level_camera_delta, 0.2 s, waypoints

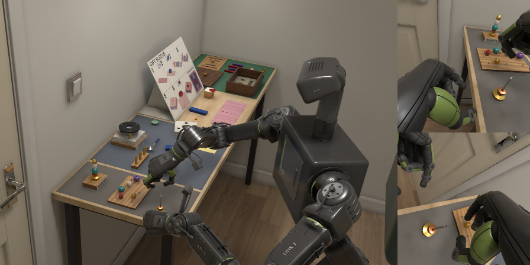R -57 998 1370, -7 98 18, -93 0 -36, 16, tips 17 25 107, 17 69 109, 6 43 74, -10 40 66, -21 39 59. L -48 1045 1254, 5 70 71, 99 3 -10, 23, tips 15 -20 124, 15 -73 125, 6 -43 74, -10 -40 66, -21 -39 59. Base. Camera 1094, 4 49 87, 100 -8 0

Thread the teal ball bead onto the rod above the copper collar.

R500500500500500500527t501478516i498525516m500500500r500500500l499500499 L500500500500500500499t500500500i499500500m500500500r500500500l500500500 B500500500
